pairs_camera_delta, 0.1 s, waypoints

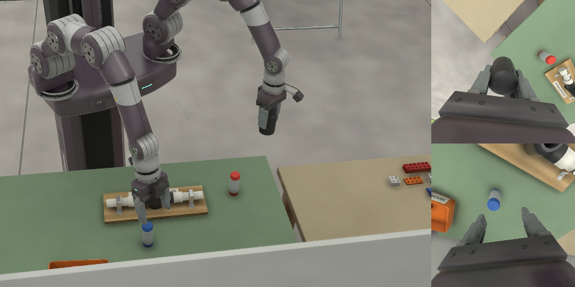R -173 193 1658, 7 84 54, 70 -43 57, 76. L 170 -76 1894, -6 76 65, -67 45 -59, 50. Base. Camera 1353, 6 -76 -64

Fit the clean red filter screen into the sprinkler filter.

R: position x=+76 y=-40 z=+55 rotation rx=+0.5 ry=-9.2 rz=-8.6 | L: position x=+0 y=+0 z=-1 rotation rx=+0.0 ry=+0.5 rz=+0.5 grip=-10 | base forward=+0 left=+0 turn_left=+0.0
